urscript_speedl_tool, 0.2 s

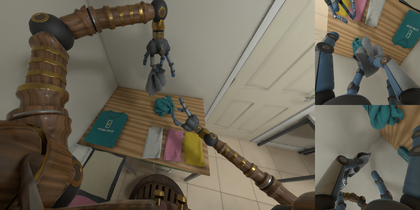R 144 632 477, -64 4 77, -77 0 -64, 41, tips 0 -30 179, 146 0 158, 0 31 179, -142 0 161. L 4 363 625, 0 100 0, -60 0 -80, 5, tips 0 14 179, 115 0 177, 1 -11 180, -116 0 177. Base. Head 11 49. Camera 1673, 0 76 65, 100 0 0

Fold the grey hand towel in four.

speedl(in_tool([0.001, -0.005, 0.001, -0.05, -0.16, 0.01]), a=5) # right
rq_move(208) # right
set_thumb([0.000, 0.012, 0.000]) # right
set_index([0.005, 0.000, 0.000]) # right
set_middle([0.000, -0.013, 0.000]) # right
set_ring([-0.004, 0.000, 0.000]) # right
speedl(in_tool([0.006, -0.016, -0.003, 0.00, 0.00, -0.58]), a=5) # left
rq_move(255) # left
set_thumb([0.000, 0.000, 0.000]) # left
set_index([0.000, 0.000, 0.000]) # left
set_middle([0.000, 0.000, 0.000]) # left
set_ring([0.000, 0.000, 0.000]) # left
set_base([0.000, 0.000, 0.00])
set_head([0.00, 0.00])
